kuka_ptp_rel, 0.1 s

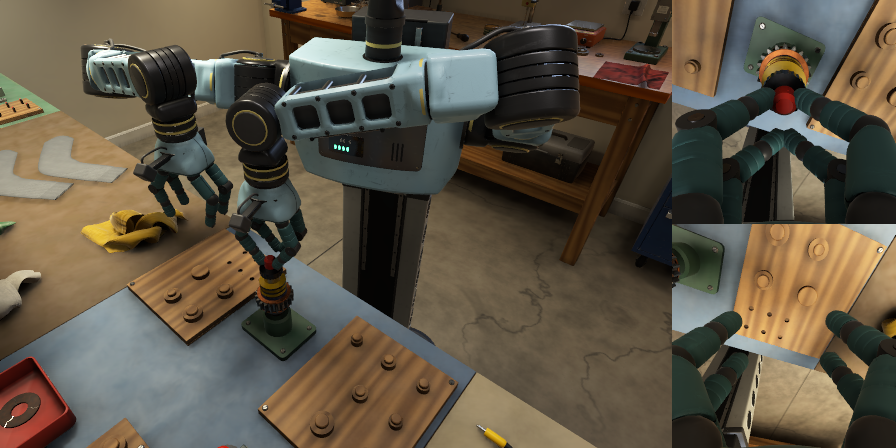R joints 106 74 -83 136 -71 102 -24, 321 -239 1051, 0 0 -100, -3 -100 0, 61, tips 19 -38 131, 19 38 131, -19 38 131, -19 -38 131. L joints 122 2 -105 96 -59 75 -5, 356 -81 1027, 1 -1 -100, -2 -100 1, 10, tips 19 13 129, 19 -13 130, -19 -5 130, -19 5 130. Torso joints 681. Base. Camera 794 169 1467, -75 -26 -61, -32 95 0

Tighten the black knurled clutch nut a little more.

R: PTP_REL {A1 0.05, A2 0.05, A3 0.05, A4 0.10, A5 0.07, A6 0.02, A7 0.06}
R: GRIP(60.4)
L: PTP_REL {A1 0.03, A2 0.05, A3 -0.01, A4 0.17, A5 -0.05, A6 -0.08, A7 0.11}
L: GRIP(0.0)
